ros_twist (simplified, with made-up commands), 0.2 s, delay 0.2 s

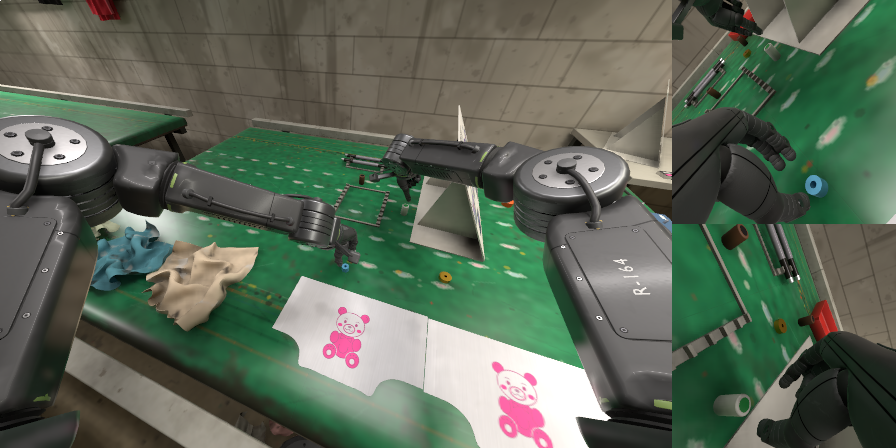R 709 -220 79, -6 -37 -93, 98 -18 0, 20, tips 12 16 104, 12 62 105, 5 37 62, -8 34 56, -18 33 50. L 489 -21 47, 0 0 -100, -86 50 0, 29, tips 12 -18 104, 20 -61 105, 6 -60 105, -8 -33 55, -18 -33 50. Base. Head 0 42. Camera 138 0 471, 74 0 -67, 0 -100 0

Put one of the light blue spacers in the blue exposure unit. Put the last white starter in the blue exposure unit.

right_twist: {linear: {x: -0.006, y: -0.003, z: -0.124}, angular: {x: 0.04, y: 0.00, z: 0.00}}
right_gripper: {position: 0.021}
right_thumb: {thumb_x: 0.000, thumb_y: 0.000, thumb_z: 0.000}
right_index: {index_x: 0.000, index_y: 0.000, index_z: 0.000}
right_middle: {middle_x: 0.000, middle_y: 0.000, middle_z: 0.000}
right_ring: {ring_x: 0.000, ring_y: 0.000, ring_z: 0.000}
right_little: {little_x: 0.000, little_y: 0.000, little_z: 0.000}
left_twist: {linear: {x: -0.008, y: -0.007, z: -0.085}, angular: {x: 0.00, y: 0.01, z: -0.05}}
left_gripper: {position: 0.029}
left_thumb: {thumb_x: 0.000, thumb_y: 0.000, thumb_z: 0.000}
left_index: {index_x: 0.000, index_y: 0.000, index_z: 0.000}
left_middle: {middle_x: 0.000, middle_y: 0.000, middle_z: 0.000}
left_ring: {ring_x: 0.000, ring_y: 0.000, ring_z: 0.000}
left_little: {little_x: 0.000, little_y: 0.000, little_z: 0.000}
cmd_vel: {linear: {x: 0.000, y: 0.000}, angular: {z: 0.00}}
head: {pan: 0.00, tilt: 0.00}
